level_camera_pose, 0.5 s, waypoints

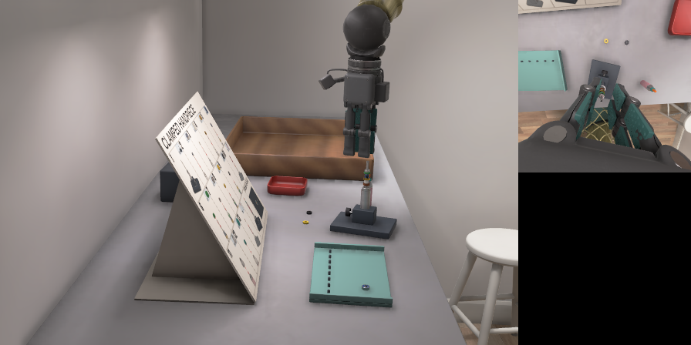R 205 323 1317, 0 100 1, 41 -1 91, 23. Camera 497, 0 28 96, 100 -2 0
R551581579500600501541499591023

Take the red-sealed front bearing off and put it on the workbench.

R551588579501600501541499591023
